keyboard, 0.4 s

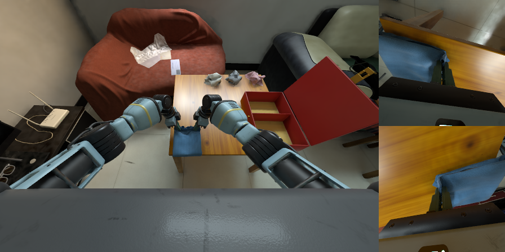R 37 637 384, -33 94 -11, -1 -12 -99, 4. L -64 641 386, 31 94 -11, 1 12 99, 4. Base. Head 0 58. Camera 1217, 0 85 53, 100 0 0

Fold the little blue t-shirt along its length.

R> s4 z26 L> s4 z25
